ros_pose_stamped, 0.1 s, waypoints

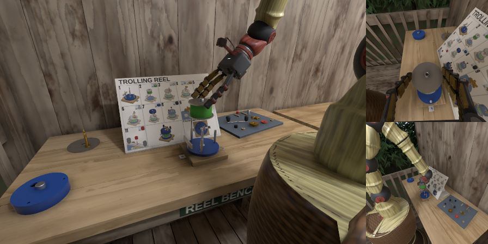R 431 40 213, 22 65 -72, 94 -33 -1, 86. Camera 9 408 361, 77 -52 -38, -56 -83 -1
pose: {position: {x: 0.4307, y: 0.0396, z: 0.2127}, orientation: {x: -0.758, y: -0.537, z: -0.300, w: 0.219}}
gripper: {position: 0.0862}

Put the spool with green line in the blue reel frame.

pose: {position: {x: 0.4263, y: 0.0251, z: 0.2094}, orientation: {x: -0.758, y: -0.538, z: -0.297, w: 0.219}}
gripper: {position: 0.0759}
